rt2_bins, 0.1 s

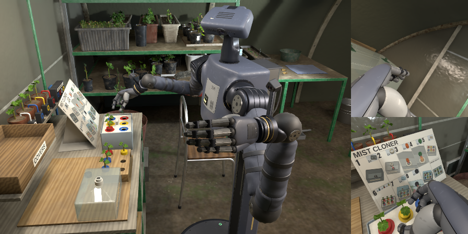R 470 -419 201, 55 36 -76, 54 -84 -1, 27, tips 15 17 124, 15 76 125, 7 44 73, -10 41 64, -22 39 59. L 359 487 530, 86 -49 -13, -50 -79 -36, 96, tips 15 12 123, 21 -106 124, 4 -106 125, -13 -107 122, -28 -104 102. Base. Camera 564 1028 828, -25 -87 -43, -96 27 0

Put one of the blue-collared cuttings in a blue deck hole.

0 131 138 130 126 128 141 182 128 128 128 128 128 128 128 128 128 128 128 128 128 128 128 128 128 128 128 128 128 0 128 128 128 128 128 128 128 128 128 128 128 128 128 128 128 128 128 128
